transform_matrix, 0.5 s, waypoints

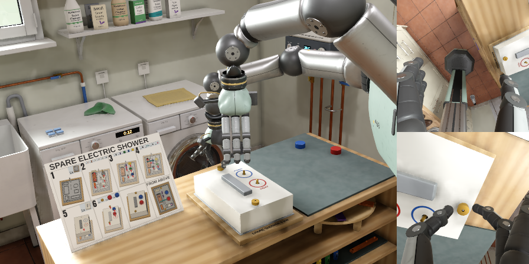R 549 -533 137, 0 -1 -100, 82 -57 1, 32, tips 0 -26 145, 23 101 130, 0 24 147, -23 96 135. L 483 -29 440, 0 0 -100, 0 -100 0, 126, tips 0 76 145, 23 -74 147, 0 -74 147, -23 -74 147. Base. Camera 494 999 903, 7 -92 -38, -100 -5 -6
right matrix: 0.575 0.818 0.002 0.549 0.818 -0.575 -0.007 -0.533 -0.005 0.006 -1.000 0.137; gripper: 0.032; thumb: 0.000 -0.026 0.145; index: 0.023 0.101 0.130; middle: 0.000 0.024 0.147; ring: -0.023 0.096 0.135
left matrix: 1.000 0.000 -0.002 0.483 0.000 -1.000 0.002 -0.029 -0.002 -0.002 -1.000 0.440; gripper: 0.126; thumb: 0.000 0.076 0.145; index: 0.023 -0.074 0.147; middle: 0.000 -0.074 0.147; ring: -0.023 -0.074 0.147
base: 0.000 0.000 0.000

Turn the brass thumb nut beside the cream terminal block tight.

right matrix: 0.575 0.818 -0.005 0.542 0.818 -0.575 0.005 -0.544 0.001 -0.007 -1.000 0.135; gripper: 0.033; index: 0.023 0.103 0.128; middle: 0.000 0.024 0.146; ring: -0.023 0.100 0.132
left matrix: 1.000 0.000 -0.003 0.483 0.000 -1.000 0.001 -0.029 -0.003 -0.001 -1.000 0.440
